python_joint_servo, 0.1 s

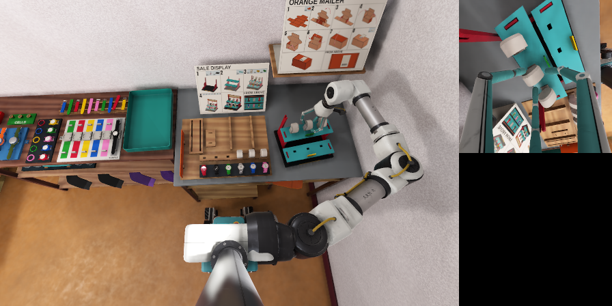R joints 81 65 -89 75 -91 80 59, 567 -443 177, 5 3 -100, -66 75 -1, 49, tips 0 -31 200, 27 15 200, -27 15 199. Torso joints 456. Base. Camera 35 -13 1155, 36 0 -93, -2 -100 -1
arm.servo_j([1.422, 1.140, -1.548, 1.310, -1.591, 1.391, 1.021])
arm.gripper.move(0.049)
arm.move_thumb(0.000, -0.031, 0.200)
arm.move_index(0.027, 0.015, 0.200)
arm.move_middle(-0.027, 0.015, 0.199)
torso.move(0.456)
base.move(0.000, 0.000, 0.000)

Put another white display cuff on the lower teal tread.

arm.servo_j([1.449, 1.145, -1.539, 1.330, -1.595, 1.430, 0.975])
arm.gripper.move(0.053)
arm.move_thumb(0.000, -0.033, 0.200)
arm.move_index(0.028, 0.016, 0.199)
arm.move_middle(-0.028, 0.017, 0.199)
